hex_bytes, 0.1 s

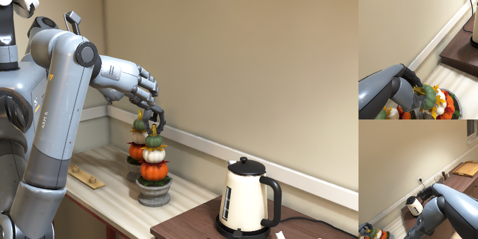R -114 210 942, 1 53 85, 99 10 -8, 96, tips 17 -13 122, 29 106 123, 6 107 125, -18 107 121. L -94 533 1583, -2 100 -1, -89 -2 -45, 19, tips 17 -30 123, 25 -66 124, 6 -66 124, -13 -41 58. Base. Camera 833, 0 29 96, 100 -1 0

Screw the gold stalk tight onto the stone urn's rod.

8008008008008008000008008008008008008008008008008008008007FA7FF7FB8017F2917F528008008008008008008008008007FF7F47F6800800800
